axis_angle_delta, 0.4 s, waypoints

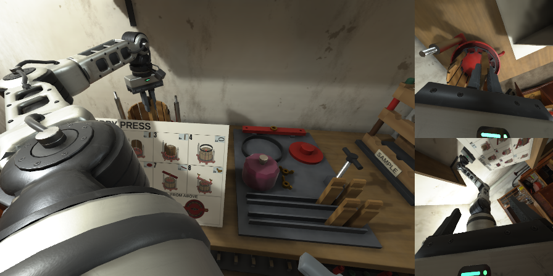R 168 60 274, -25 96 11, -50 -3 -86, 110. L 222 672 220, 1 -1 -100, -99 -17 -1, 15. Base. Head 57 38. Camera 87 73 524, 43 66 -61, 84 -54 0

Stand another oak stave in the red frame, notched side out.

right position: 0.0 0.0 0.0
left position: -6.7 7.1 -3.4; rotation: 0.08 0.06 -0.99 6.1; gripper: 0.0
base: 0.0 0.0 0.0
